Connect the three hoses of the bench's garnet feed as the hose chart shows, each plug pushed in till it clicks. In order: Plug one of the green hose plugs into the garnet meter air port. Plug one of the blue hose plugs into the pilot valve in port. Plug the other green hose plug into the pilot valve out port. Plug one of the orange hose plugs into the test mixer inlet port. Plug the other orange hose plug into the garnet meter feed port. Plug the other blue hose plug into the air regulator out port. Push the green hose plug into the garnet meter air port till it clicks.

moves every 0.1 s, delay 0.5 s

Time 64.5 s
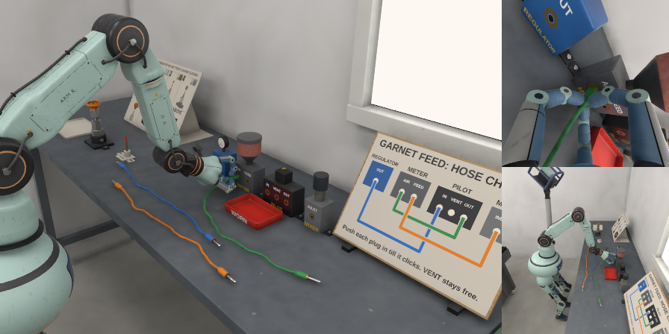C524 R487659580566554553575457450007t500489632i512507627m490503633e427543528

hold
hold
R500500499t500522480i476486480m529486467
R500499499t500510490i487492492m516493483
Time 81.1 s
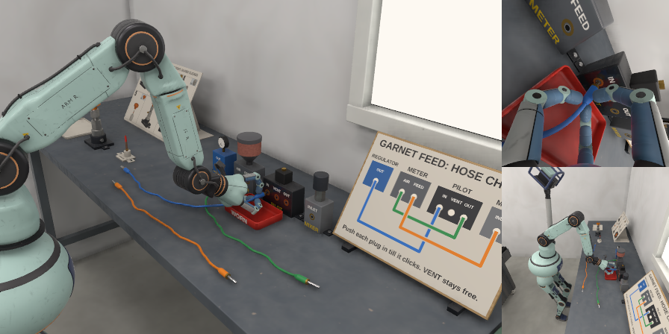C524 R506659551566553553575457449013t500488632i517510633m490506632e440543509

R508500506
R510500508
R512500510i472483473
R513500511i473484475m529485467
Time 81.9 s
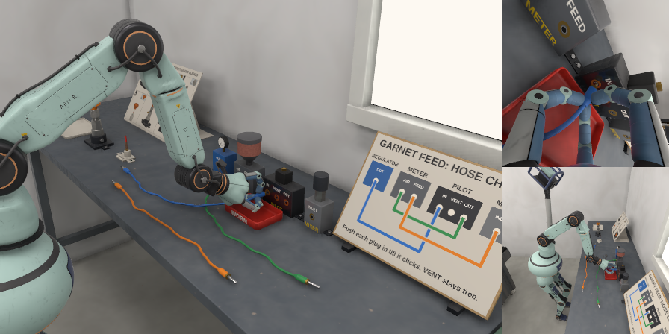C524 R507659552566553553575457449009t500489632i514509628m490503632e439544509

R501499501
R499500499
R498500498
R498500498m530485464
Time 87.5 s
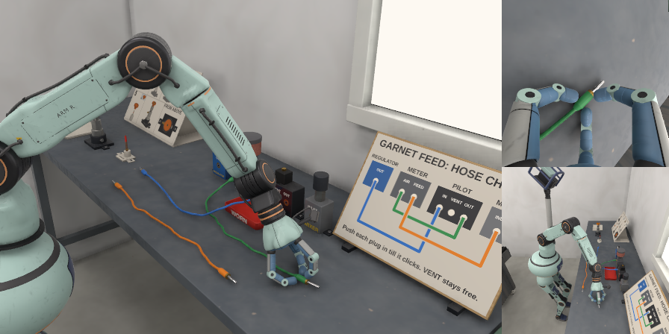C524 R530666468543582464474473407023t500481632i517510633m483512632e449547488

R501507499499500500500t500501499i496497498m502497498
Rt500502498i495496497m503496497
hold
hold
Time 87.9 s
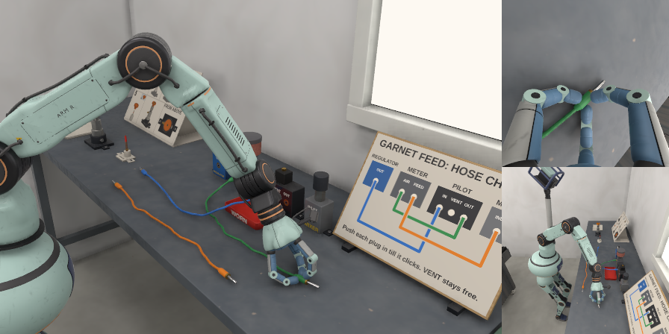C524 R530666467543582463474473407015t500486633i514509633m487509633e449547488

hold
hold
R501507499i497498500
hold
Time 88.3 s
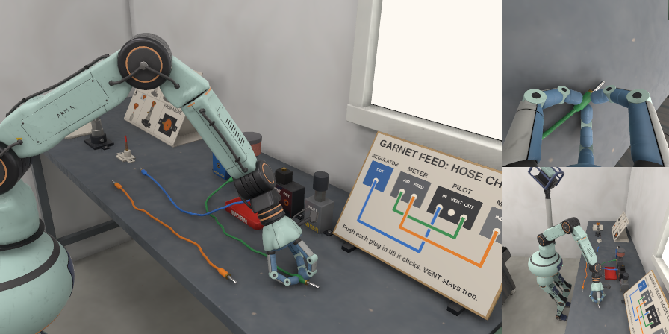C524 R530666467544582463474472408013t500487632i513508631m488509632e449547488

hold
R501505499
R500501499
R500495499
R501489500i497499499
R500485500t500503498m504496497
R500484500
R500487500
R500494500i500499500
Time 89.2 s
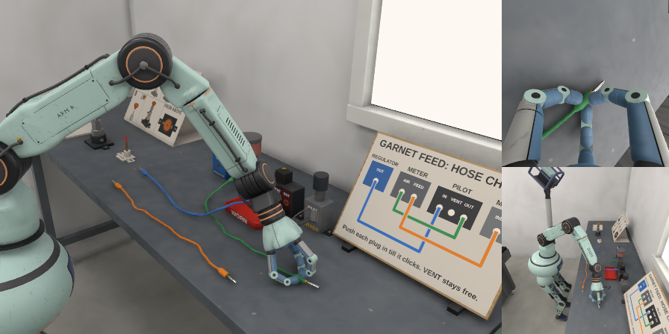C524 R530666467543582463474472408012t500486632i512506631m488509632e448547488

hold
R500500500
hold
R499496502499500499500t500505497i498499499m506495495
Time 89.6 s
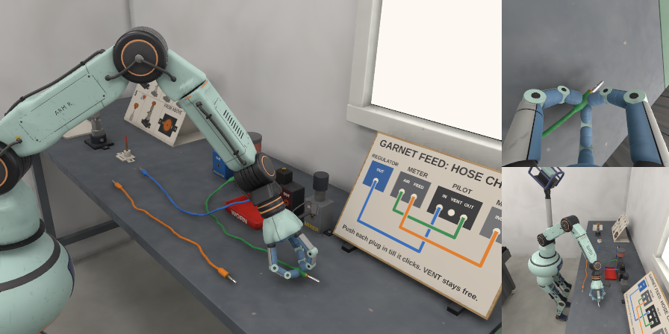C524 R530660467544582463474472408011t500486632i510506630m488509632e446543488

R498489505496499496500
R495479511493497492500i497498499
R493470517490495487500m506494495
R491465524488492484500t500506496m507494494
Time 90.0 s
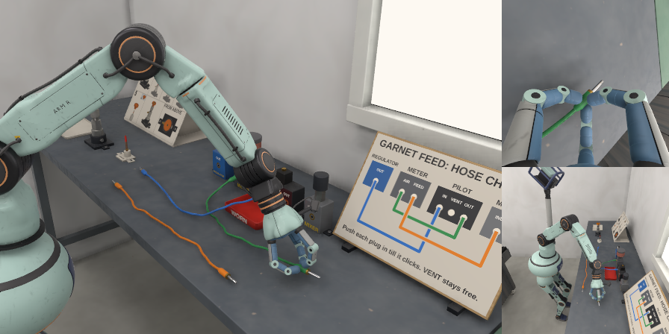C524 R530659467543582463474472408011t500486632i510506630m488509632e445543488

R489464530488488484500m508493493
R488468536490485485500t500507495i497498499m509492493
R486475541493482488500t500508494i496498498m509492492
R485483544496479492500
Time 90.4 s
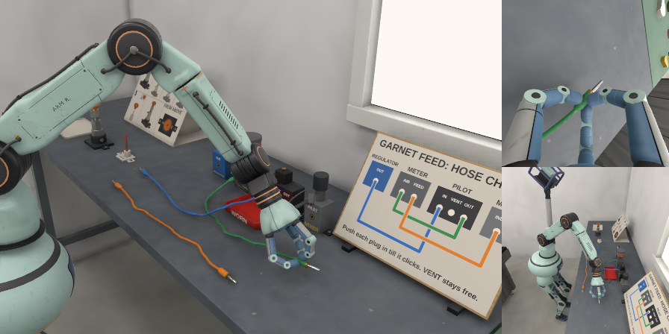C524 R529652470551575458474467409010t500486632i509505629m488509632e440537492

R485492543498477495500
R486499541499476499500i498499500
R488503538500476502500
R488507534501477504500
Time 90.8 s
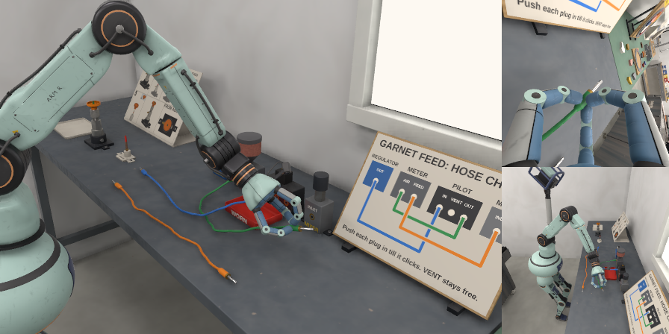C524 R525637485574554461483458411010t500486632i509505629m488509632e431529499

R489509530501477506500
R491512526500477508500m509491491
R492515522499477510500
R493518517497478511500
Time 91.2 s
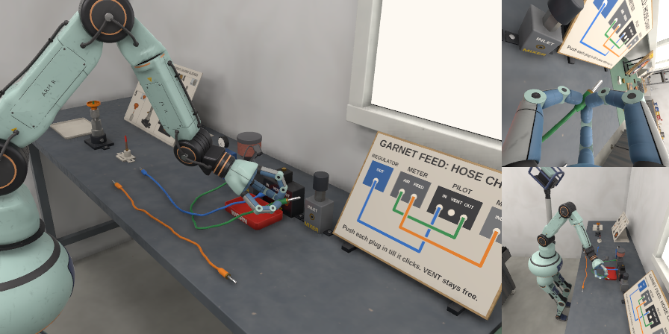C524 R519634504586549487511456411009t500487632i508504628m488509632e426526500

R494519514496478512500i499500501m509490491
R495521512496479512500
R497521510495482511500
R498522509495484509500
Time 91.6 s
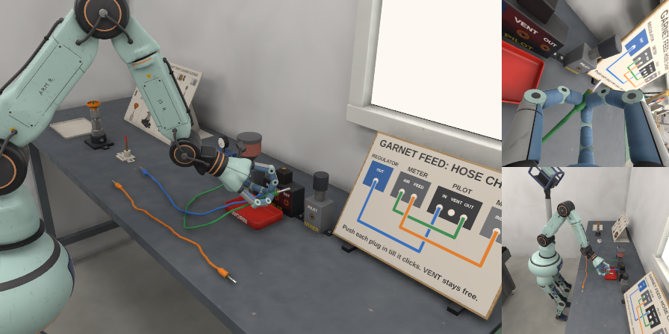C524 R514638518581557516544459420009t500487632i508504628m488509632e426525498

R499522508495486507500
R500519507496490505500i502501503m508491492
R501514505498495503500t500506495i503502504m506491493
R501508503
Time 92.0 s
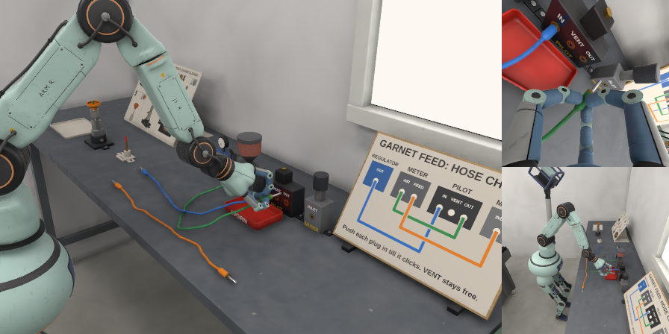C524 R510647525562570535573465441009t500487632i508504629m488509632e431528495

R500505501500499501500
hold
hold
R501500500
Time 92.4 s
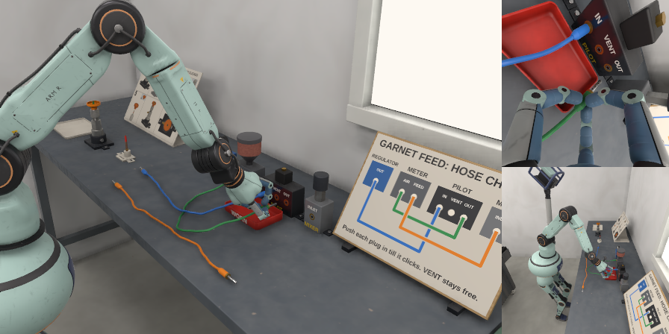C524 R510656529549578539585469457009t500487632i508504629m488509632e436533496

Ri499500499
hold
hold
hold
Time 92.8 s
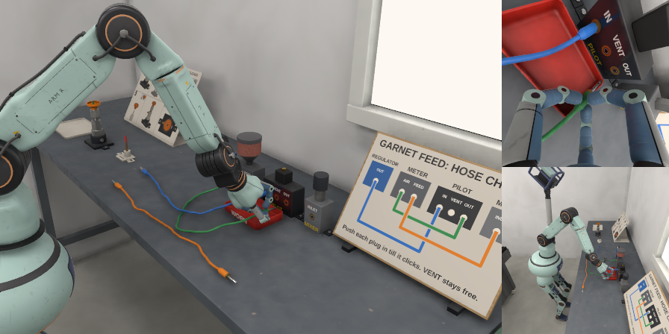C524 R510658529547579540586470458011t500486632i511506632m488509632e436534496

hold
hold
hold
hold
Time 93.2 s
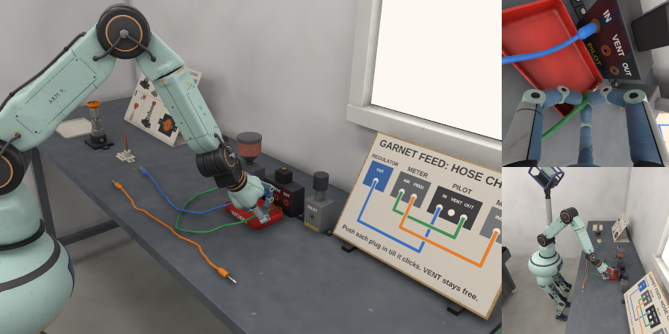C524 R510658529547579540586470458012t500486632i511506631m488508632e437534496

hold
hold
hold
hold
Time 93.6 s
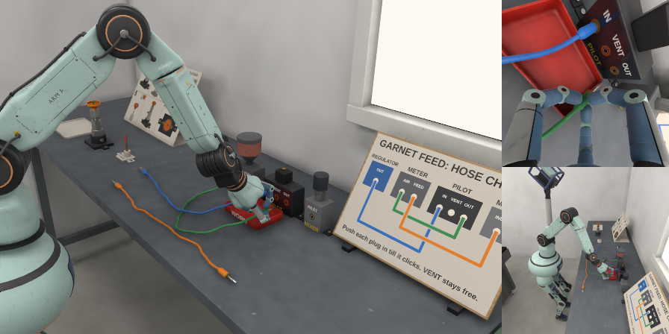C524 R510658529547579540586470458012t500486632i511506631m488508632e437534496

hold
hold
Rt500506496i499498500m506492494
hold
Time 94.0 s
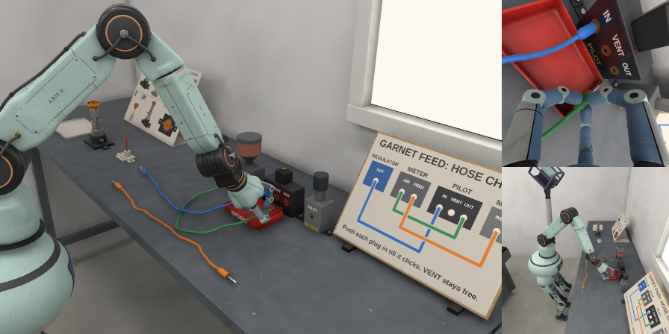C524 R510658529547579540586470458012t500486632i511506631m488508632e437534496

hold
hold
hold
hold
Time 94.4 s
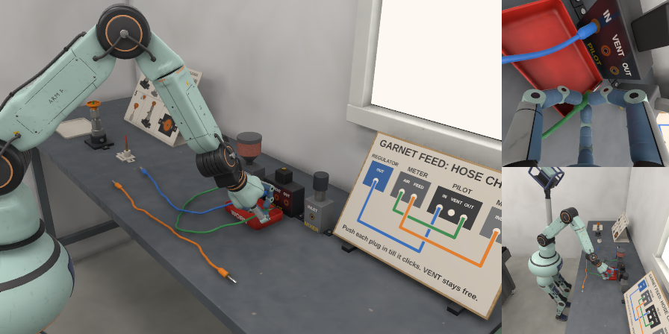C524 R510658529547579540586470458012t500486632i511506631m488508632e437534496

hold
hold
hold
Ri498499498m506493494
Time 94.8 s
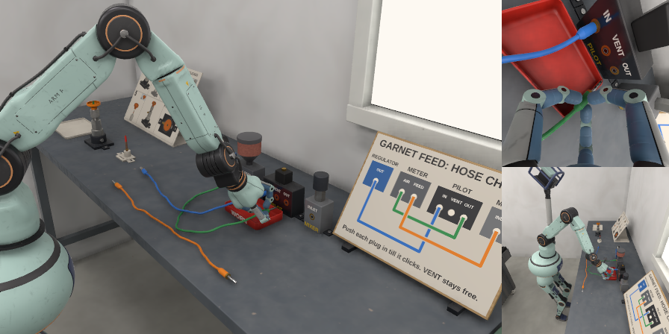C524 R510658529547579540586470458012t500486632i511506632m488508632e437534496

hold
hold
hold
hold
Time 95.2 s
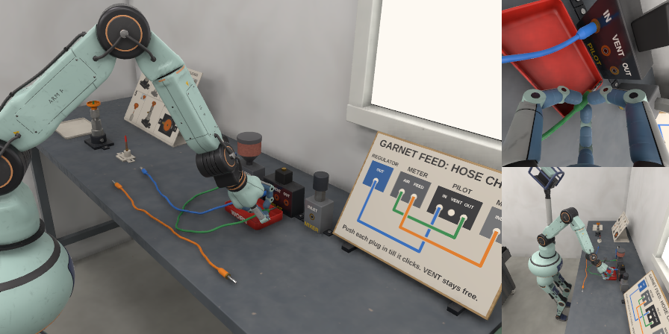C524 R510658529547579540586470458012t500486632i511506632m488508632e437534496

hold
hold
hold
hold
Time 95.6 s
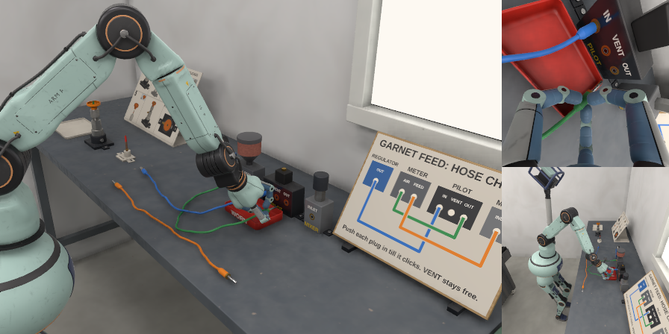C524 R510658529547579540586470458011t500486632i510505630m488508632e437534496

Ri500499501
hold
R503500502500500499500
R507499505501500498500
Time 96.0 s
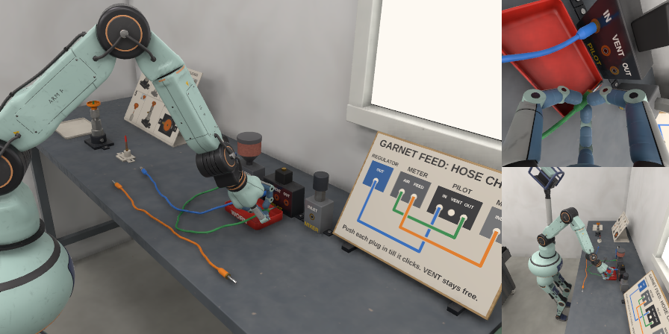C524 R510658529547579540586470458011t500486632i510505630m488508632e437534496

R509500507502500498500
R508500507
R508500507501500499500
R509500507
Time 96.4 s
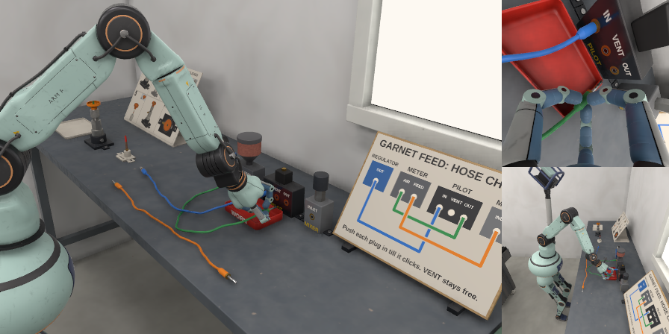C524 R510658529547578540586470458011t500486632i510505631m488508632e437534496

R507500506
R505500504500500499500
R502500502
R502500502
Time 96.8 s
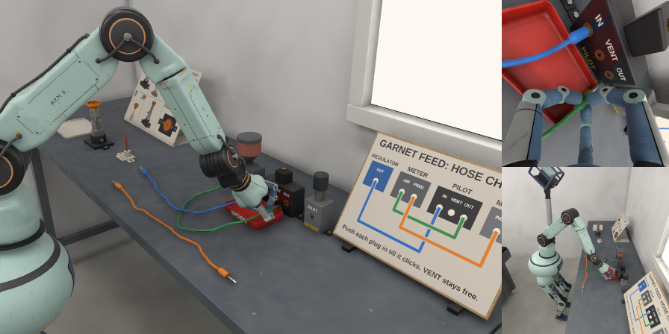C524 R514657532549577541585468458011t500486632i510505631m488508632e438536497

R502500502
R502500502
hold
hold
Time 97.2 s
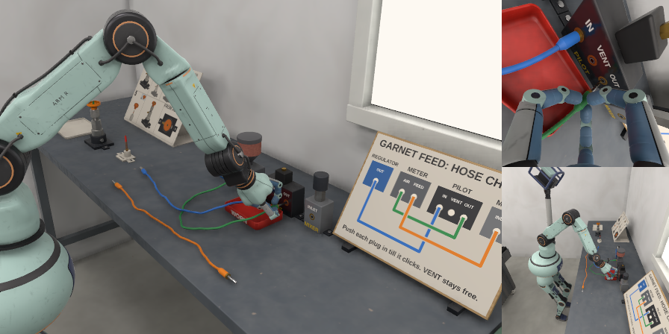C524 R517658534550576542584468457011t500486632i510505631m488508632e439537498

hold
hold
hold
hold
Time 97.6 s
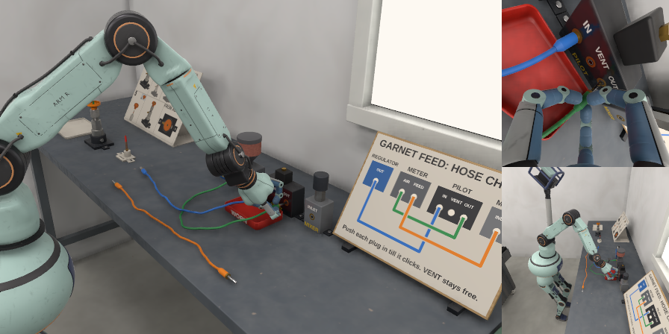C524 R518657535550576542584467457011t500486632i510505631m488508632e439538498

hold
hold
hold
hold
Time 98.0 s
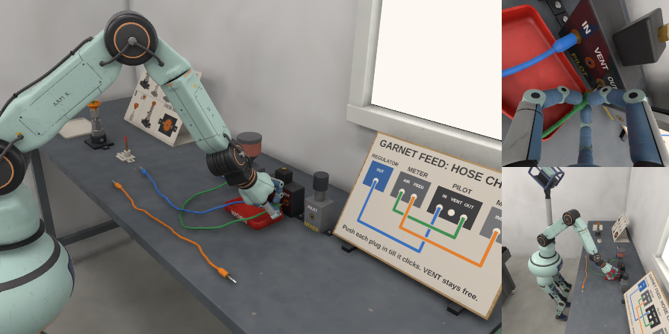C524 R518657535550576542584467457011t500486632i510505631m488508632e439538498

hold
hold
R501500501t500507495i497499499m508491493
R503500502500500501500t499512491i490495493m513488487
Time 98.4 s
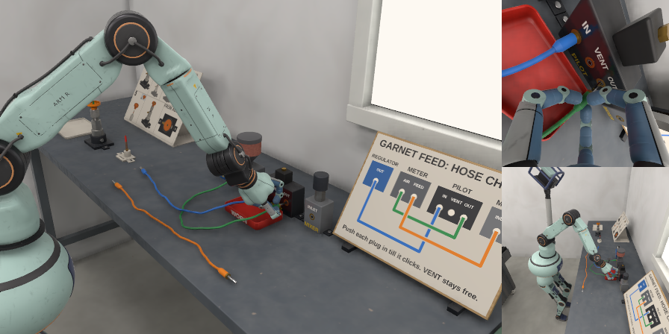C524 R518657535550576542584467457011t500486632i510505631m488508632e439538498

R503500503t499515489i486492489m518485483
R503500503t499515488m518485482
R504499503t499515488i492495496
R506499504t499516487i500500503m518485481
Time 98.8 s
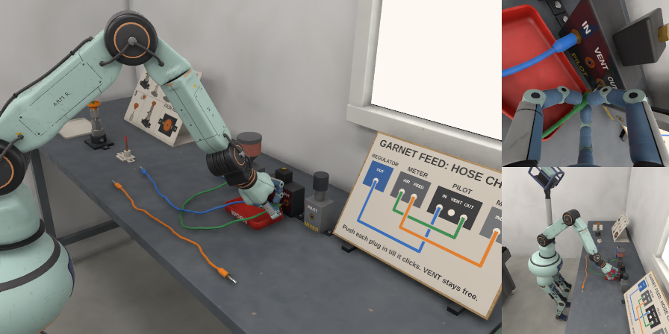C524 R518657535550576542584467457011t500486632i510505631m488508632e439538498

R506499505t499516487i503502507
R507499506
R505499504t499515487i505503509m517485481
Rt499511491i504502507m514489487
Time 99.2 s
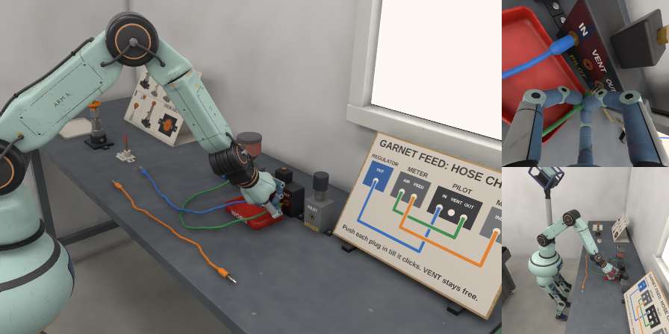C524 R519658536550576541585468457004t500486632i501500622m487508633e440538499

R502499502t500504497i501500502m505496496
R500500500501500499500t500499500i500500499m499501500
R498502499504500495500t500497500i502501499m497502500
R497504497507501491500t500495500i504502500m496503500
